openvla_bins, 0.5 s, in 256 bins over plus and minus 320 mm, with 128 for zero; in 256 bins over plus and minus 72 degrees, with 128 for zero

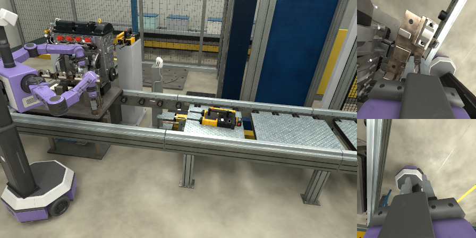R -579 -84 1709, -5 86 51, 43 48 -76, 30. L -778 -384 2130, 17 84 52, 12 51 -85, 15. Base. Camera 1247, 4 -86 -51

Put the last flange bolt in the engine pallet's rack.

128 128 128 128 128 128 80 128 130 129 128 128 128 82 128 128 128
